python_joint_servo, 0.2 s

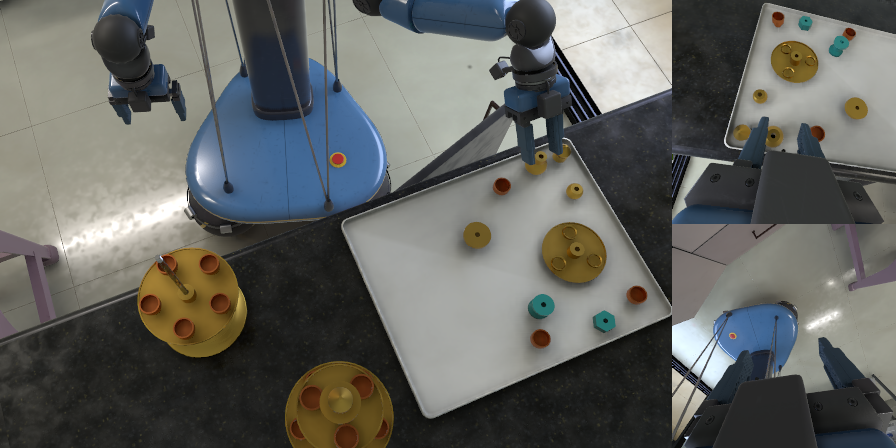R joints 2 -30 140 0 -109 -2, 240 -220 -1, 0 0 -100, 0 -100 0, 94. L joints 47 -6 127 18 -85 -24, 415 468 80, 61 19 -77, 31 -95 0, 43. Torso joints 639. Base. Camera 910 74 1062, -37 3 -93, 8 100 0
right.servo_j([0.027, -0.531, 2.442, 0.000, -1.911, -0.027])
right.gripper.move(0.094)
left.servo_j([0.812, -0.109, 2.225, 0.318, -1.487, -0.422])
left.gripper.move(0.043)
torso.move(0.639)
base.move(0.000, 0.000, 0.000)

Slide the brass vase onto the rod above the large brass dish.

left.servo_j([0.840, -0.099, 2.204, 0.330, -1.483, -0.447])
